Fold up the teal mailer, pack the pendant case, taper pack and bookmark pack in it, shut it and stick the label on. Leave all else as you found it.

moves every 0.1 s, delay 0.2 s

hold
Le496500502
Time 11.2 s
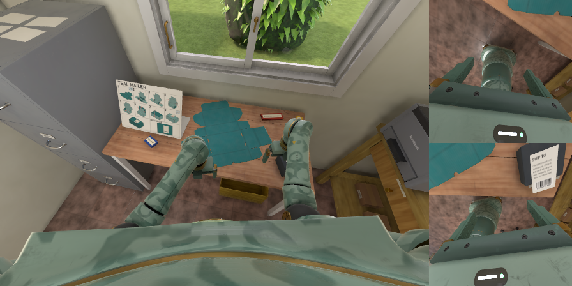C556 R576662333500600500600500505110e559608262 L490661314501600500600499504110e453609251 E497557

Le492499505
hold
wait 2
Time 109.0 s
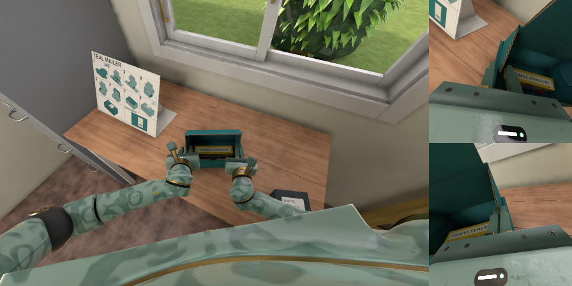C556 R530639340503516599600505497002e588609250 L478639337497551586600495506024e415597258 E490556

L489486464498503503500e478498482
L479479477497507506500e468486490
L477474495493514511500e463472506
L480471508490520515500e465461519
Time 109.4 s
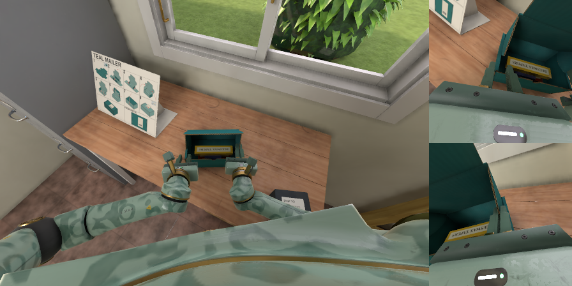C556 R530639340503516599600504497002e588609251 L476636325498552585600497505024e410597253 E490556

L488469517489523517500e473457528
L495468521489523517500e483456533
L499468523488523517500
L501469523488523517500
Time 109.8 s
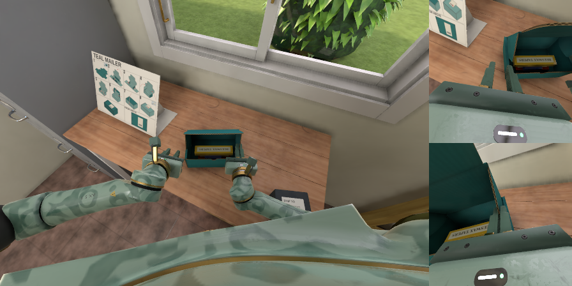C556 R530639340503516599600504496002e588609250 L468624326508563577596516478024e396583259 E490556

L503469523489523517500
L507470522489523517534
L516476518488523517500
L526483514488523517500
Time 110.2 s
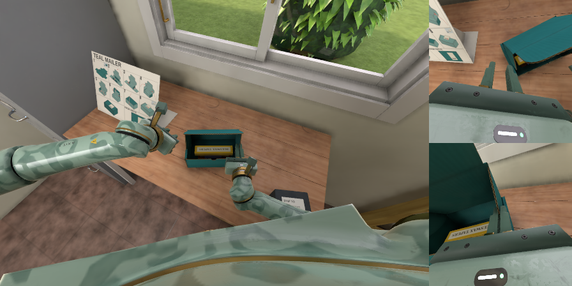C556 R530639340503516599600504496002e588609250 L469611336514577562576532443024e395564273 E490556

L533491508489523517500
L537497504489523517500
L538501502489523518500
L538501501490521516500
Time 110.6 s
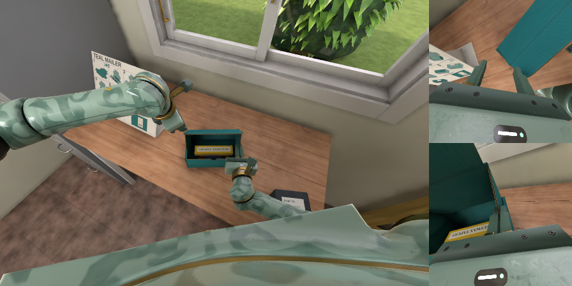C556 R530639340503516599600504496002e588609250 L478604342510589544542536417058e407552287 E490556

L542501501493515511500
L542502500496508506500
L528510492
L511518484
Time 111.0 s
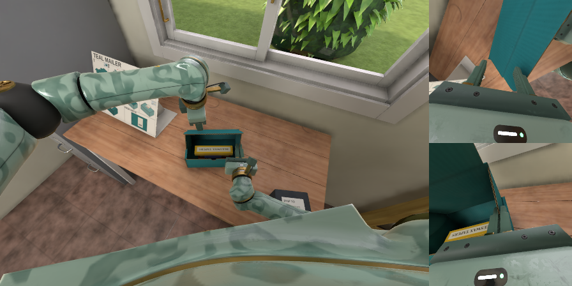C556 R530639340503516599600504496002e588609250 L495604343500596529508529405058e429547297 E490556

L501522484
L500523488500500499503
L500526491
L500527493
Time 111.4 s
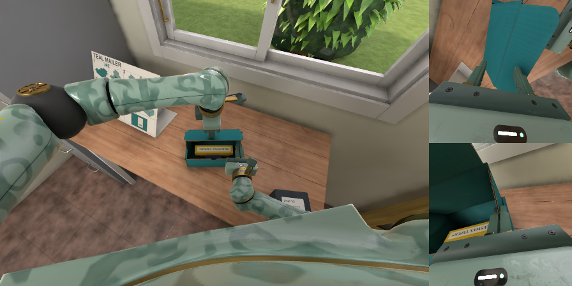C556 R530639340503515599600504496002e588609250 L503610338498596528505528404058e436550298 E490556

R500499500 L499526498
L499523505
L498519511
L498516515
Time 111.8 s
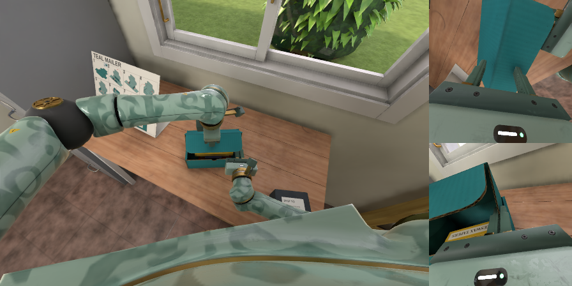C556 R530639340502515599600505497002e588609250 L503620336499596527505527404060e437556296 E490556

L497513516
L497511514
L498507508
hold
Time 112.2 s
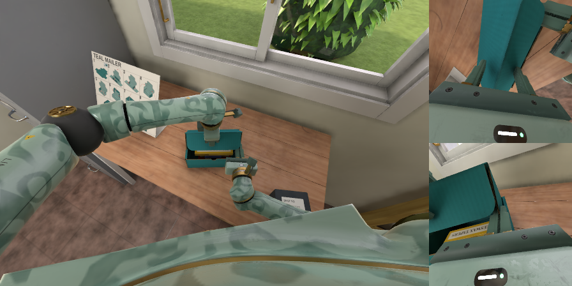C556 R530639340503516599600504496002e588609250 L503626342499596526505526404061e440559295 E490556

hold
L499501501501499500478
hold
L499500501501500500500
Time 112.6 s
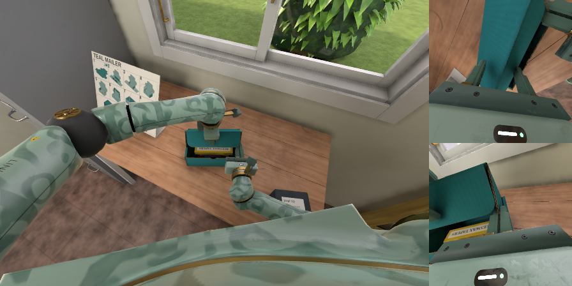C556 R530639341504516599600504496002e587609250 L503628344499596527505527404061e441560295 E490556

hold
R500499499501500500520
hold
hold
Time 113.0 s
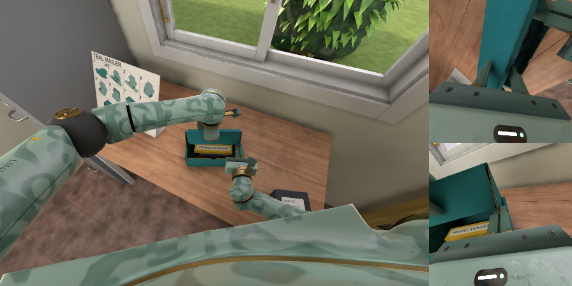C556 R530639340504516599600504496002e588609250 L503628344499596527505528404040e441560295 E490556

hold
R500500497 L499502499501499500500
R499498483 L499507495504499500500
R499497467 L499514490508500500500
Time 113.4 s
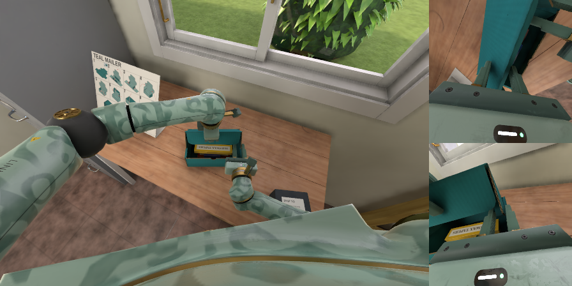C556 R530639340504516599600504496022e587609250 L503628344499596528505528404040e441560295 E490556

R499494459 L499521489511500500500
R501494460500499499504e512496477 L499524490512499500500
R508488474501497493500 L499524492512499499500
R516482487502495486500 L499522493509500499518
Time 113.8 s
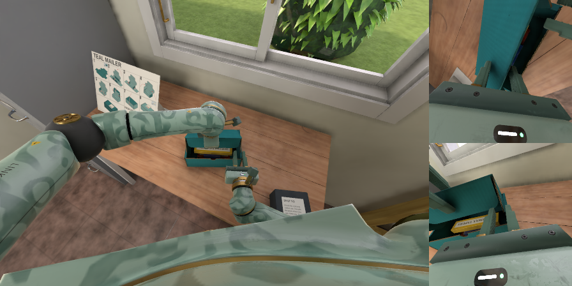C556 R530638329503516599600504496022e589609243 L503632341499593538504538407040e438564294 E490556

R520478493503494483500 L499516491498504500500
R520477494503494482500 L498507490487506501519
R520477494502494482500 L498502488482504501500
R520477493502494482500 L499501488482502500500
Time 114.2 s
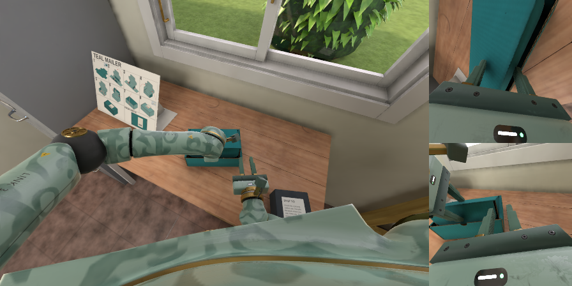C556 R535631321499514599599487502026e600604239 L502640337500588547503547412059e437569291 E490556

R520477493503494482500 L500504490486500500500
R519477493503494482500e531475509 L501508494491500500500
R519477493503494483500 L500512496
R520478493502494483500 L500513497
